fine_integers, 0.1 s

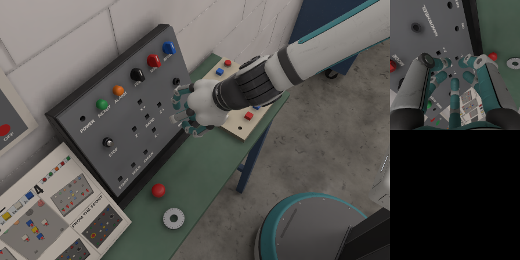R 603 299 233, 60 4 -80, -25 96 -14, 32, tips 0 -24 146, 23 -7 147, 14 19 147, -14 20 147, -23 -7 147. Base. Camera 341 665 831, 30 -47 -83, -82 -58 4
60252,29861,23296,-3722,24685,-677,3240,0,-2448,14628,2262,-719,14659,1392,1945,14661,-1424,1958,14667,-2298,-744,14653,0,0,0

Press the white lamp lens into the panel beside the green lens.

59252,26333,20877,-4458,26076,-603,3275,0,-2463,14627,2275,-699,14651,1403,1973,14674,-1439,1987,14678,-2317,-717,14682,-3,20,3
